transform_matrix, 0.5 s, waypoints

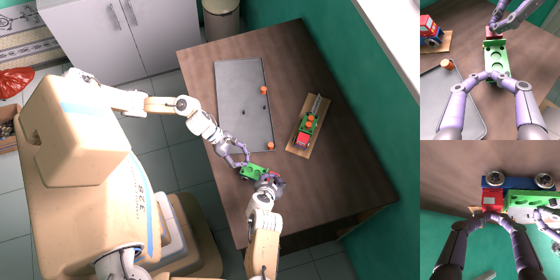R 513 -66 82, 52 49 -70, -68 73 0, 0, tips 0 -4 145, 0 5 146. L 449 30 65, 48 -56 -68, -76 -65 0, 2, tips 0 8 144, 0 -10 145. Base. Camera 222 -399 1257, 11 42 -90, 93 -37 -6
right matrix: -0.514 -0.685 0.516 0.513 -0.480 0.729 0.488 -0.066 -0.711 0.003 -0.704 0.082; gripper: 0.000; thumb: 0.000 -0.004 0.145; index: 0.000 0.005 0.146
left matrix: 0.438 -0.761 0.479 0.449 -0.518 -0.649 -0.557 0.030 0.735 -0.004 -0.678 0.065; gripper: 0.002; thumb: 0.000 0.008 0.144; index: 0.000 -0.010 0.145
base: 0.000 0.000 0.000

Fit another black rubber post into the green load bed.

right matrix: -0.518 -0.685 0.513 0.512 -0.483 0.729 0.485 -0.067 -0.706 0.004 -0.708 0.078; thumb: 0.000 0.016 0.133; index: 0.000 -0.026 0.126
left matrix: 0.439 -0.761 0.478 0.448 -0.520 -0.649 -0.555 0.031 0.733 -0.005 -0.681 0.053; gripper: 0.000; thumb: 0.000 -0.019 0.126; index: 0.000 0.031 0.116
